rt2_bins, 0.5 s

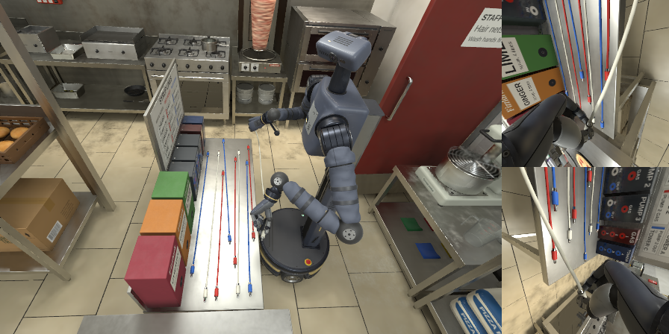R 375 -315 147, 10 -76 -64, 87 38 -31, 2, tips 15 35 124, 16 59 125, 7 45 63, -10 42 56, -22 42 51. L 295 417 146, -20 80 -57, -85 15 50, 2, tips 15 -36 124, 16 -60 125, 7 -45 63, -10 -43 56, -22 -41 51. Base. Camera 366 924 1002, 1 -72 -70, -100 -7 6

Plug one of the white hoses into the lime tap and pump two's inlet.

0 138 193 142 125 141 193 255 128 128 128 128 128 128 128 128 128 128 128 128 128 128 128 148 102 142 130 157 63 254 128 128 128 128 129 128 128 128 128 128 128 128 128 128 128 128 128 128
